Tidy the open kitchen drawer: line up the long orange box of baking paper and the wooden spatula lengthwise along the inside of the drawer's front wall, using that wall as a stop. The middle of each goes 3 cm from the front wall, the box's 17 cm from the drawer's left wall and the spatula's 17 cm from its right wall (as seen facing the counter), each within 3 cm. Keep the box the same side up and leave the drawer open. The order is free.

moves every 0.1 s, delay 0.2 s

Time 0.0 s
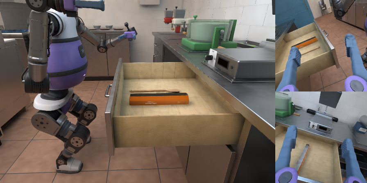C524 R469493432599507515515499401100e393566427 L480539582484510402402507517100e420566660

hold
R501502501501499501500
R503504503502498502500
R507508506504497505500
R510513509507495507500
R512517512509494509500
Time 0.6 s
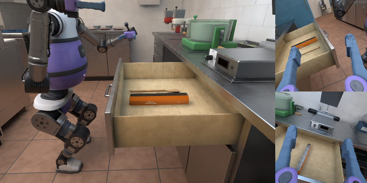C524 R470494433598509517517501402100e393566427 L480539582484510402402507517100e420566660

R514520514510493511500
R515521516511493512500
R515521516511493513500
R515521517511493513500
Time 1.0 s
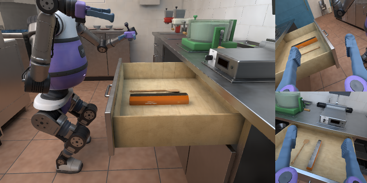C524 R477503439593521530526521406100e394565426 L480539582484510402402507517100e420566660

R515522517512494513500
R515522516512495514500
R515522516511496514500
R515523517510496514500
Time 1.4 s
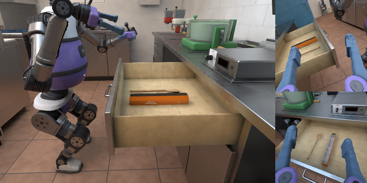C524 R483512446585532542528540413100e395564425 L480539582484510402402507517100e420566660

R515525517510496514500
R515526517510497515500
R516527517510499516491e511499503
R516528518509500516500e513499504
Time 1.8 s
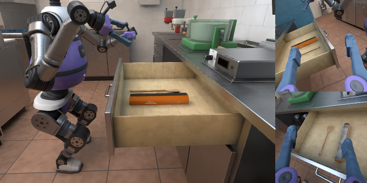C524 R491524454572543554521561424100e399561424 L480539582484510402402507517100e420566660

R517530519507499516484e513499504
R518533519506500517500e515499505
R518536520504501517494e517499507
R519539522502501517500e519500509
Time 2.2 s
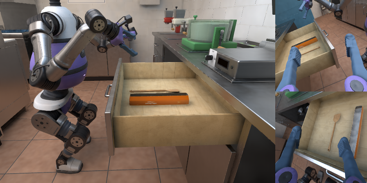C524 R497535461562552560506572431084e403561426 L480539582484510402402507517100e420566660

R520541523499502517493e522499511
R520543524495502515500e523500514
R520543524492501513494
R520543523489501510500
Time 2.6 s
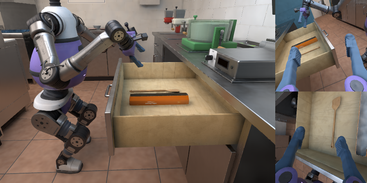C524 R507555473546567558484571431071e415561431 L480539582484510402402507517100e420566660

R521543523485500508493
R520540521483498505500
R518536518482497501494
R516533515482496499500
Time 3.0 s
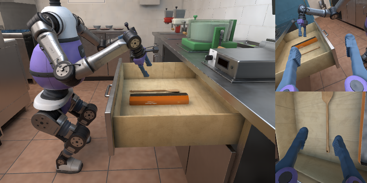C524 R516574483535583543476552418058e426560439 L480539582484510402402507517100e420566660

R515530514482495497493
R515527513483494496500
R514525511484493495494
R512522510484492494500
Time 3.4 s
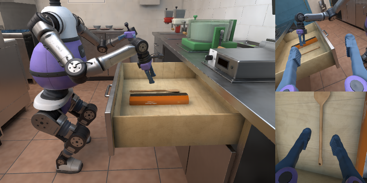C524 R522586488535590524482532407045e431560445 L480539582484510402402507517100e420566660

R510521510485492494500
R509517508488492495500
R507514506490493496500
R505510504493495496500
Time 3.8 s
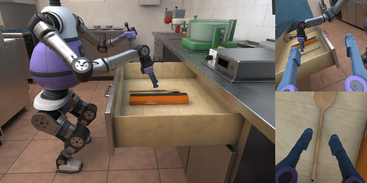C524 R528597493540591507497509400039e436560452 L480539582484510402402507517100e420566660

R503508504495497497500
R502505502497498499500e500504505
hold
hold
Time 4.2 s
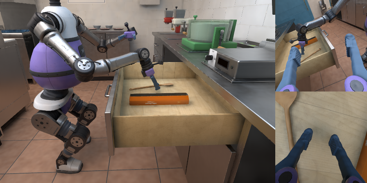C524 R530601495544590502503500400039e437560454 L480539582484510402402507517100e420566660

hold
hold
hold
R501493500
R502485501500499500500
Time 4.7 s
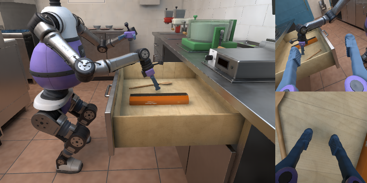C524 R530601495544590501503500400039e437561454 L480539582484510402402507517100e420566660

R501477507500496502500
R497473514500493504500
R488479524499490506500
R479491531499487507500
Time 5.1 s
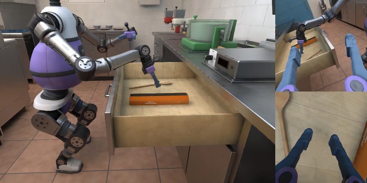C524 R530593497542591503507500400039e440557455 L480539582484510402402507517100e420566660

R475500534499485508500
R477505531498486508500
R484517522498491506500
R492527512499495503500
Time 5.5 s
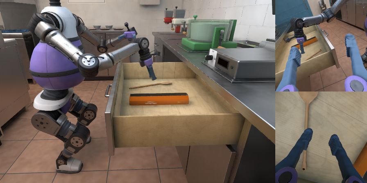C524 R522590508532594508524500403039e442557458 L480539582483510402402507517100e420566660

R497526504
R500518501
R500510500
hold
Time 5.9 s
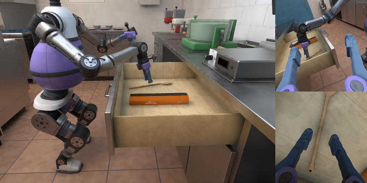C524 R518599514526596509534500406039e441559461 L480539582484510402402507517100e420566660

hold
hold
R505500503
R510500506500499500500
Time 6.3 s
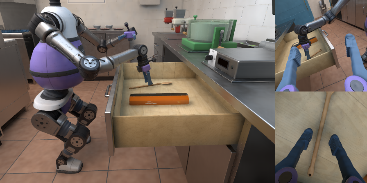C524 R518601515526596509534500406039e441560461 L480539582484510402402507517100e420566660

R513499507
R512500507500499500500
R507500504500499500500
hold
